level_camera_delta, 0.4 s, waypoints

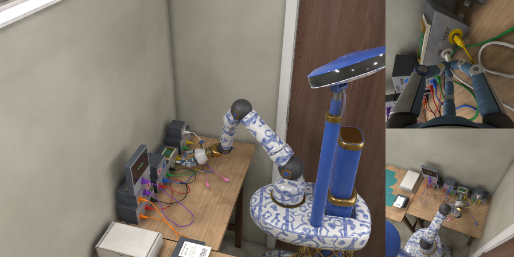R -109 1308 1713, -88 44 14, 40 88 -25, 0, tips 0 -9 145, 10 4 146, -5 1 147. Base. Camera 2189, -2 54 84, 100 4 0

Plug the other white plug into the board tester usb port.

R497508495499498501499t500505497i489495494m512495492 B500500500
